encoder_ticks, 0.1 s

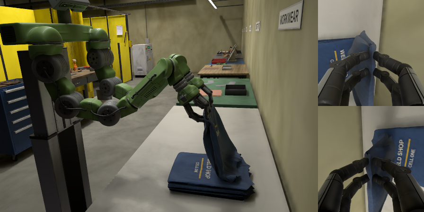R joints -16 19 44 69 131 118 -29, 687 -67 1122, 60 1 -80, -80 -2 -60, 2, tips 19 -10 147, 18 9 147, -18 9 146, -18 -9 147. L joints -10 19 39 76 130 123 -34, 685 119 1121, 59 2 -81, 80 1 59, 3, tips 18 9 147, 18 -10 146, -18 -9 147, -18 10 147. Torso joints 765. Base. Camera 784 -1011 1448, -28 92 -28, 96 28 -5
1869,2261,2554,2832,3544,3393,1716,2,19,-10,147,18,9,147,-18,9,146,-18,-9,147,1929,2268,2496,2915,3531,3443,1657,3,18,9,147,18,-10,146,-18,-9,147,-18,10,147,765,0,0,2048

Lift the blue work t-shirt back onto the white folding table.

1849,2304,2551,2805,3529,3393,1728,0,19,16,132,18,-28,123,-18,-26,123,-18,28,123,1955,2295,2505,2902,3544,3449,1628,0,18,-17,132,18,24,125,-18,26,124,-18,-25,125,765,0,0,2048
